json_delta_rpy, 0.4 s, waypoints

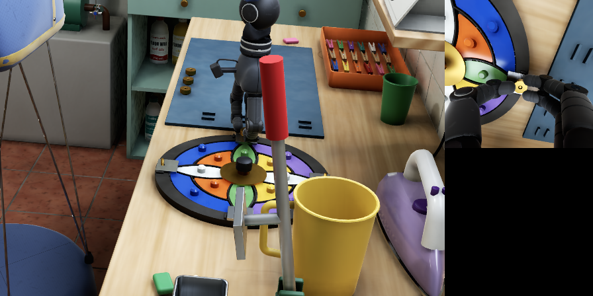R 711 -247 864, -1 0 -100, -32 95 1, 12, tips 0 -18 157, 15 17 159, -15 17 159. Base. Camera 870 -1579 1522, -14 88 -46, 98 19 7

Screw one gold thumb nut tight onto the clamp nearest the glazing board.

{"arm": {"position": {"x": -0.9, "y": 0.3, "z": 0.7}, "rotation": {"roll": -0.1, "pitch": -0.3, "yaw": -45.9}, "grip": 0.00, "thumb": {"thumb_x": 0.0, "thumb_y": 11.0, "thumb_z": -6.3}, "index": {"index_x": 0.0, "index_y": -9.0, "index_z": -5.0}, "middle": {"middle_x": 0.0, "middle_y": -9.3, "middle_z": -4.8}}, "base": {"forward": 0.0, "left": 0.1, "turn_left": 0.0}}
